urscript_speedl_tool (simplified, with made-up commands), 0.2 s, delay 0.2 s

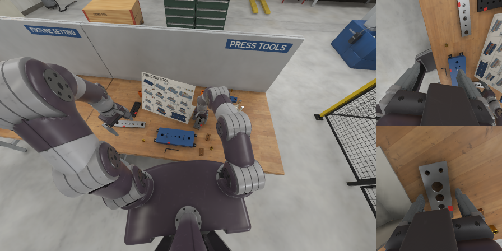R 95 837 538, 1 100 0, 91 -1 -42, 78. L -331 550 320, 0 100 1, 50 0 86, 94. Base. Camera 863, 0 86 50, 100 0 0

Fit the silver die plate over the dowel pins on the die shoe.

right: speedl(in_tool([0.000, 0.000, 0.004, 0.00, 0.00, 0.00]), a=5)
right: rq_move(44)
left: speedl(in_tool([0.000, 0.000, 0.000, 0.00, 0.00, 0.00]), a=5)
left: rq_move(0)
set_base([0.000, 0.000, 0.00])
